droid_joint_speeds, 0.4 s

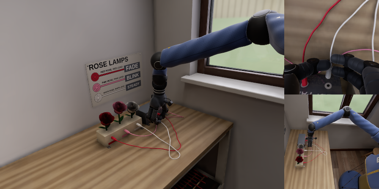R joints 102 28 -120 77 -65 13 32, 940 -229 37, 7 2 -100, -31 95 0, 0, tips 0 -14 158, 15 7 160, -15 11 161. Torso joints 597. Base. Camera 126 243 583, 84 -40 -37, -45 -89 -6

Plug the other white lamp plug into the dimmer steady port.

[-0.01, -0.12, -0.06, -0.20, -0.02, 0.14, -0.34, 1.00, 0.000, 0.000, 0.000, 0.000, 0.000, 0.000, 0.000, 0.000, 0.000, 0.000, 0.000, 0.000, 0.002]
